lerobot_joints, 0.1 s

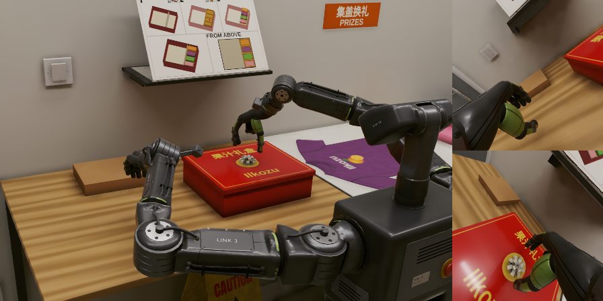R joints 112 8 -93 56 90 -70 31, 626 14 153, 0 0 -100, 94 35 -1, 73, tips 15 3 125, 24 91 126, 6 91 125, -10 41 66, -22 39 60. L joints 100 69 -85 99 66 -53 35, 594 364 116, 37 -2 -93, -93 3 -37, 40, tips 15 -20 124, 21 -74 125, 4 -75 125, -12 -75 121, -28 -77 109. Torso joints 263. Base. Camera -619 845 731, 79 -48 -37, -50 -86 4
{"right_j1.pos": 112.3, "right_j2.pos": 7.8, "right_j3.pos": -92.7, "right_j4.pos": 56.1, "right_j5.pos": 90.0, "right_j6.pos": -70.4, "right_j7.pos": 30.7, "right_grip.pos": 76, "right_thumb_x.pos": 15.0, "right_thumb_y.pos": 2.8, "right_thumb_z.pos": 124.9, "right_index_x.pos": 24.1, "right_index_y.pos": 91.2, "right_index_z.pos": 125.7, "right_middle_x.pos": 6.3, "right_middle_y.pos": 91.2, "right_middle_z.pos": 125.3, "right_ring_x.pos": -9.6, "right_ring_y.pos": 40.6, "right_ring_z.pos": 65.8, "right_little_x.pos": -21.7, "right_little_y.pos": 39.1, "right_little_z.pos": 59.9, "left_j1.pos": 100.4, "left_j2.pos": 69.3, "left_j3.pos": -84.7, "left_j4.pos": 98.5, "left_j5.pos": 65.7, "left_j6.pos": -52.9, "left_j7.pos": 35.2, "left_grip.pos": 41, "left_thumb_x.pos": 14.6, "left_thumb_y.pos": -19.8, "left_thumb_z.pos": 123.9, "left_index_x.pos": 20.9, "left_index_y.pos": -74.2, "left_index_z.pos": 125.2, "left_middle_x.pos": 4.3, "left_middle_y.pos": -74.6, "left_middle_z.pos": 125.5, "left_ring_x.pos": -12.2, "left_ring_y.pos": -75.3, "left_ring_z.pos": 121.3, "left_little_x.pos": -28.0, "left_little_y.pos": -76.7, "left_little_z.pos": 109.1, "t1.pos": 263.3, "forward.pos": 0.0, "left.pos": 0.0, "turn_left.pos": 0.0}

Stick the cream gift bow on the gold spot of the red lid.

{"right_j1.pos": 112.8, "right_j2.pos": 7.1, "right_j3.pos": -92.1, "right_j4.pos": 54.4, "right_j5.pos": 90.5, "right_j6.pos": -71.3, "right_j7.pos": 29.6, "right_grip.pos": 78, "right_thumb_x.pos": 15.1, "right_thumb_y.pos": 2.6, "right_thumb_z.pos": 124.9, "right_index_x.pos": 24.1, "right_index_y.pos": 92.2, "right_index_z.pos": 125.7, "right_middle_x.pos": 5.8, "right_middle_y.pos": 91.6, "right_middle_z.pos": 125.3, "right_ring_x.pos": -9.6, "right_ring_y.pos": 40.6, "right_ring_z.pos": 65.8, "right_little_x.pos": -21.4, "right_little_y.pos": 39.1, "right_little_z.pos": 59.5, "left_j1.pos": 100.4, "left_j2.pos": 69.3, "left_j3.pos": -84.8, "left_j4.pos": 98.5, "left_j5.pos": 65.7, "left_j6.pos": -52.9, "left_j7.pos": 35.2, "left_grip.pos": 41, "left_thumb_x.pos": 14.8, "left_thumb_y.pos": -19.5, "left_thumb_z.pos": 123.9, "left_index_x.pos": 20.9, "left_index_y.pos": -74.3, "left_index_z.pos": 125.2, "left_middle_x.pos": 4.3, "left_middle_y.pos": -74.7, "left_middle_z.pos": 125.4, "left_ring_x.pos": -12.1, "left_ring_y.pos": -75.4, "left_ring_z.pos": 121.3, "left_little_x.pos": -27.9, "left_little_y.pos": -76.2, "left_little_z.pos": 109.1, "t1.pos": 263.3, "forward.pos": 0.0, "left.pos": 0.0, "turn_left.pos": 0.0}
